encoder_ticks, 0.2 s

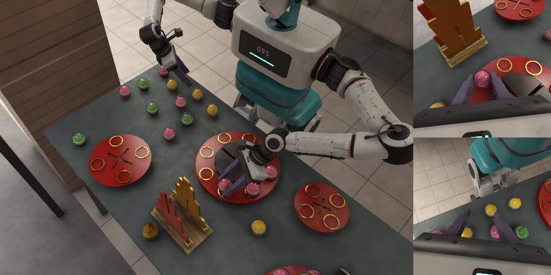R joints 105 87 -107 129 -62 94 -103, 224 -289 882, -38 29 -88, 57 82 2, 70. L joints 108 53 -123 126 -121 44 53, 483 144 847, 48 -31 -82, -55 -84 0, 48. Torso joints 291. Base. Camera 914 458 1832, -44 -40 -80, -68 73 0
3248,3033,829,3515,1340,3113,880,70,3281,2653,649,3477,674,2545,2653,48,291,0,0,2048

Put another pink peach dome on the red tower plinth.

3230,3096,847,3454,1281,3212,704,70,3282,2653,648,3476,676,2545,2652,46,291,0,0,2048
